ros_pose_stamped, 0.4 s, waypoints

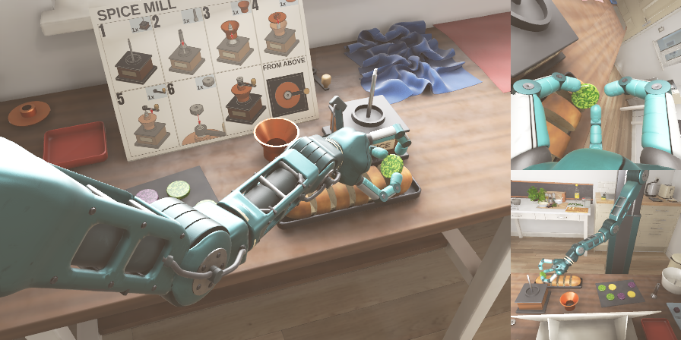R 461 -518 83, 11 -92 -37, -90 -25 37, 42, tips 0 -33 138, 20 11 134, -27 16 138. Base. Camera -111 -169 681, 71 -12 -70, -19 -98 -3
pose: {position: {x: 0.4606, y: -0.5185, z: 0.0829}, orientation: {x: 0.716, y: -0.415, z: 0.335, w: 0.451}}
gripper: {position: 0.0419}
thumb: {thumb_x: 0.0000, thumb_y: -0.0333, thumb_z: 0.1380}
index: {index_x: 0.0197, index_y: 0.0114, index_z: 0.1341}
middle: {middle_x: -0.0274, middle_y: 0.0158, middle_z: 0.1378}
base: {forward: 0.0000, left: 0.0000, turn_left: 0.000}

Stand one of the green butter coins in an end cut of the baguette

pose: {position: {x: 0.4602, y: -0.5091, z: 0.0753}, orientation: {x: 0.734, y: -0.423, z: 0.320, w: 0.424}}
gripper: {position: 0.0269}
thumb: {thumb_x: 0.0000, thumb_y: -0.0275, thumb_z: 0.1355}
index: {index_x: 0.0198, index_y: 0.0118, index_z: 0.1343}
middle: {middle_x: -0.0224, middle_y: 0.0098, middle_z: 0.1349}
base: {forward: 0.0001, left: 0.0000, turn_left: 0.000}
